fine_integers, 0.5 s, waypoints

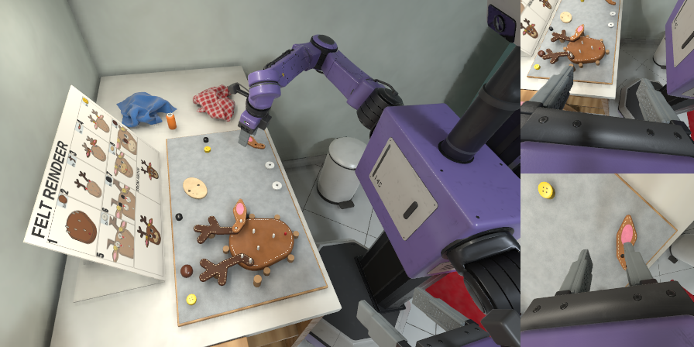R 433 -320 69, 15 -20 -97, -62 -78 6, 48. L 302 254 239, 17 -82 -55, -98 -8 -18, 94. Base. Camera 539 332 661, -15 -63 -76, -98 17 6
43297,-32020,6897,28266,-9667,3187,4780,30248,25390,23927,16822,-16986,10792,9400,0,0,0

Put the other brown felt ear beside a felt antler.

42354,-36240,4813,25649,-14399,4444,4780,30254,25370,23929,16829,-16992,10793,9400,-3,1,-1
